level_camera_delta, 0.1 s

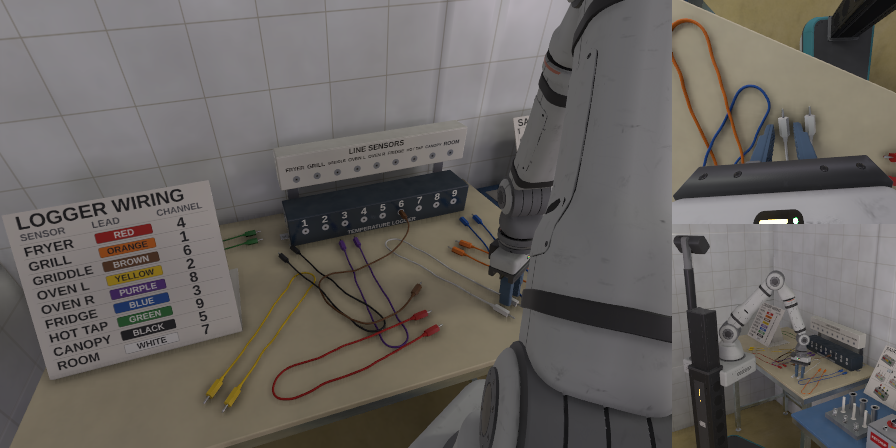R 326 548 491, 8 99 -11, -74 -1 -67, 27. Base. Camera 568, -3 58 81, 100 5 0

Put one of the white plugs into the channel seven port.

R500506500500499500500 B500500500
